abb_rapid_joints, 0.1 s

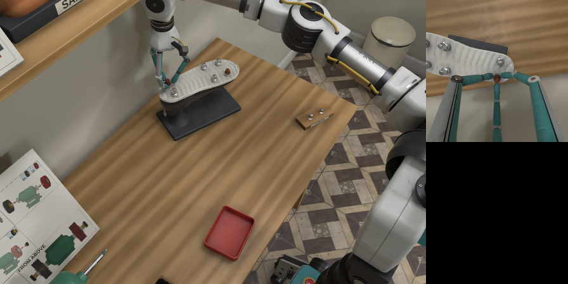R joints 103 10 -93 34 -84 96 152, 736 -60 186, 0 0 -100, 61 79 0, 20, tips 0 -16 199, 15 8 200, -14 8 199. Torso joints 297. Base. Camera 113 537 1071, 35 -47 -81, -78 -63 3
MoveAbsJ [103.1,9.8,-93.3,34.4,-84.1,95.8,152.2], vmax, fine, tool0;
g_MoveTo 20.3;
Set_thumb [0.0,-16.3,199.2];
Set_index [15.0,8.0,200.0];
Set_middle [-14.2,8.1,199.5];
Set_torso [296.9];
Set_base [0.0,0.0,0.0];

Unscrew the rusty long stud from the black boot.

MoveAbsJ [103.1,9.8,-93.3,34.4,-84.0,95.8,152.1], vmax, fine, tool0;
g_MoveTo 15.0;
Set_thumb [0.0,-12.3,199.2];
Set_index [9.0,4.9,199.0];
Set_middle [-10.2,6.1,199.5];
